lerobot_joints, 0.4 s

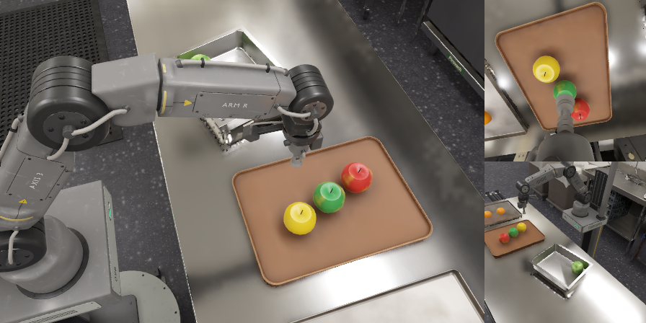R joints -5 34 -8 75 5 71 -3, 615 -1 1099, -1 0 -100, 0 100 0, 40. Torso joints 533. Camera 423 -390 1758, 11 54 -84, 96 -27 -4
{"j1.pos": -5.1, "j2.pos": 34.0, "j3.pos": -7.9, "j4.pos": 75.2, "j5.pos": 4.6, "j6.pos": 71.5, "j7.pos": -2.9, "grip.pos": 100, "t1.pos": 532.7}

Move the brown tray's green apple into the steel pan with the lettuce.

{"j1.pos": -1.9, "j2.pos": 51.3, "j3.pos": -7.2, "j4.pos": 56.3, "j5.pos": 5.8, "j6.pos": 72.8, "j7.pos": -4.4, "grip.pos": 100, "t1.pos": 532.7}
